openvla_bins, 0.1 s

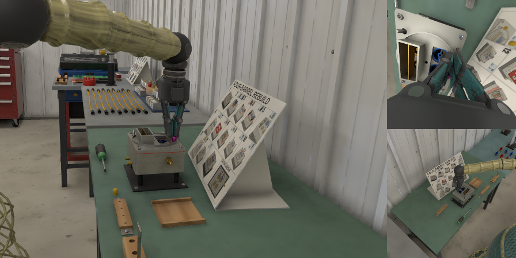R -62 2 1073, -6 97 25, 95 -2 30, 6. Base. Camera 413, 6 -97 -26

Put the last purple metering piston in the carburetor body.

128 129 128 127 128 128 42 128 128 128
